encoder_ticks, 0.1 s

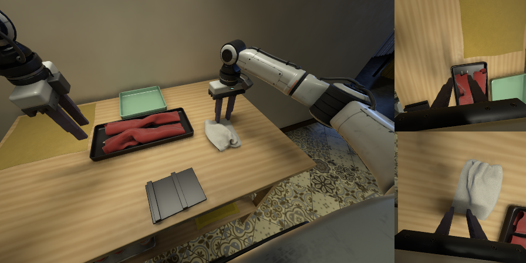R joints 75 38 -66 70 74 -99 27, 569 -296 15, 0 0 -100, -2 100 0, 38. L joints 106 34 -97 81 -80 88 138, 553 179 128, 10 -5 -99, 99 2 10, 45. Torso joints 315. Base. Head -20 46. Camera 146 -28 435, 66 -24 -72, -34 -94 0
2903,2486,1292,2846,2894,922,2354,38,3250,2434,947,2973,1139,3049,3617,45,315,0,0,2048,1820,2568

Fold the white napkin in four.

2901,2486,1292,2845,2893,924,2354,38,3250,2434,947,2972,1139,3049,3617,45,315,0,0,2048,1820,2568
